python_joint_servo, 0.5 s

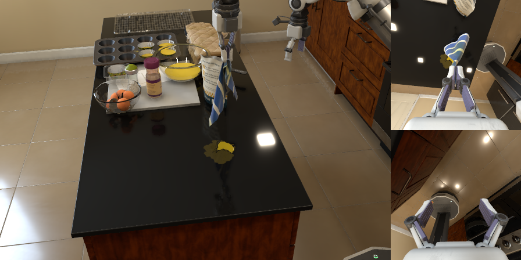R joints 121 0 68 0 -52 0, 679 -249 999, 0 0 -100, 0 -100 0, 96. L joints 136 -1 61 1 -75 -39, 668 240 1196, 0 0 -100, -63 -78 0, 2. Torso joints 710. Camera 50 1151 1725, 51 -63 -58, -79 -61 -3
right.servo_j([2.107, 0.000, 1.195, 0.000, -0.910, 0.000])
right.gripper.move(0.096)
left.servo_j([2.375, -0.015, 1.073, 0.012, -1.300, -0.673])
left.gripper.move(0.002)
torso.move(0.710)

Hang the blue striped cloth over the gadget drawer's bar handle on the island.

left.servo_j([2.368, -0.011, 1.046, 0.009, -1.320, -0.771])
left.gripper.move(0.000)
